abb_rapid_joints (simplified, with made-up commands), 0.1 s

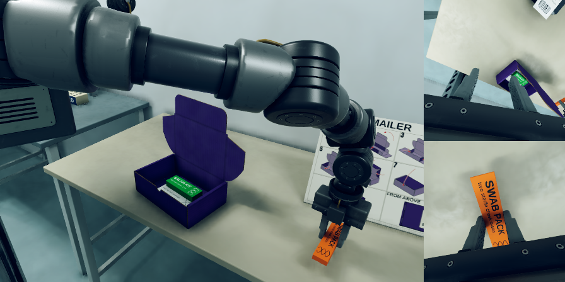R joints 82 32 -123 51 -56 17 -82, 612 -439 58, -1 0 -100, 31 -95 0, 32. L joints 124 55 -112 134 -71 20 36, 398 294 344, -1 -17 -99, 71 -70 12, 54. Torso joints 837. Base. Camera 85 -696 567, 50 74 -45, 84 -55 2
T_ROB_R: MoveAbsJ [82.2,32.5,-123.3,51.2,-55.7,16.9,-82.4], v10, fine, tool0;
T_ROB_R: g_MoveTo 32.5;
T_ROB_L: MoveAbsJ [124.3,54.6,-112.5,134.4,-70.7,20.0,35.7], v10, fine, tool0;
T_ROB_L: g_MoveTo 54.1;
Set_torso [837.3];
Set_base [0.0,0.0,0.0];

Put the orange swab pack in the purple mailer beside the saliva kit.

T_ROB_R: MoveAbsJ [83.0,34.1,-122.5,54.7,-55.8,14.8,-81.3], v200, fine, tool0;
T_ROB_R: g_MoveTo 0.5;
T_ROB_L: MoveAbsJ [124.9,55.4,-112.2,135.9,-70.8,20.0,36.5], v150, fine, tool0;
Set_base [-36.7,0.0,0.1];
